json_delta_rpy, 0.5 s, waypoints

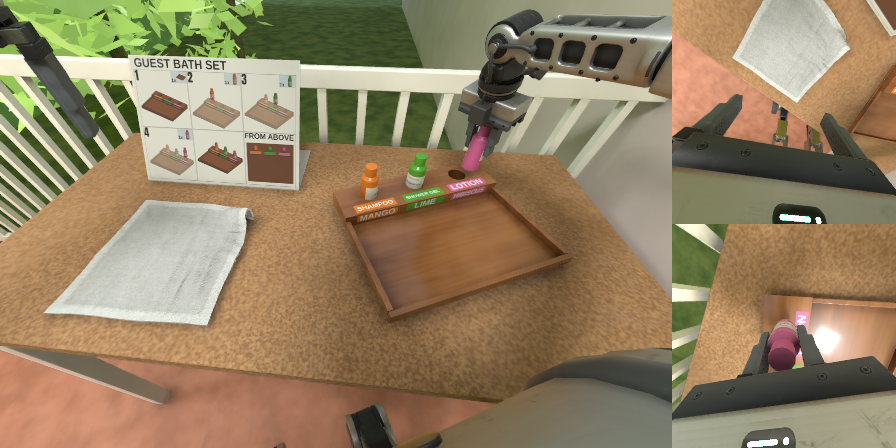R 507 -495 119, 5 -20 -98, -97 -26 0, 36. L 449 196 302, 0 0 -100, 0 -100 0, 110. Base. Head -19 48. Camera 115 -26 435, 64 -22 -74, -33 -95 0

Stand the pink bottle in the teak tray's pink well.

{"right": {"position": {"x": 3.8, "y": 5.0, "z": -2.0}, "rotation": {"roll": 0.1, "pitch": -0.1, "yaw": 0.0}, "grip": 0.31}, "left": {"position": {"x": -0.9, "y": 0.3, "z": 0.0}}, "base": {"forward": 0.0, "left": -0.1, "turn_left": 0.0}, "head": {"pan": 0.2, "tilt": -0.1}}
